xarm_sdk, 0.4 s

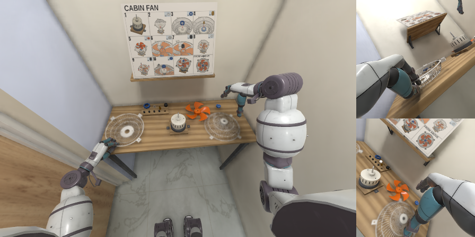R 579 -337 277, 12 -2 -99, 95 28 11, 119, tips 21 -14 152, 30 130 154, 6 130 155. L 523 366 30, 68 -28 -68, -62 27 -74, 0, tips 21 -46 153, 33 -63 155, 9 -66 154. Base. Head -5 51. Camera 141 -7 732, 62 -6 -78, -9 -100 0
right.set_servo_cartesian([578.9, -337.3, 277.2, 173.9, 3.0, 106.3])
right.set_gripper_position(850)
right.move_thumb(21.3, -13.6, 151.9)
right.move_index(29.9, 129.6, 153.6)
right.move_middle(5.8, 130.3, 154.5)
left.set_servo_cartesian([522.7, 366.4, 30.0, -132.6, 0.3, -112.8])
left.set_gripper_position(0)
left.move_thumb(21.1, -45.8, 152.9)
left.move_index(33.2, -63.2, 154.7)
left.move_middle(8.7, -65.8, 154.0)
base.move(0.0, 0.0, 0.0)
head.move(-5.2, 51.2)

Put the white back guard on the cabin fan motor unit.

right.set_servo_cartesian([578.8, -337.4, 277.2, 173.9, 3.0, 106.3])
right.move_thumb(21.2, -13.5, 151.9)
right.move_index(30.0, 129.5, 153.6)
right.move_middle(5.7, 130.2, 154.5)
left.set_servo_cartesian([522.9, 366.4, 42.1, -132.3, 0.4, -112.8])
left.move_thumb(24.0, -67.7, 145.1)
left.move_index(30.3, -51.6, 149.9)
left.move_middle(7.8, -56.5, 149.0)
base.move(0.1, 0.0, 0.0)
head.move(-5.1, 51.2)
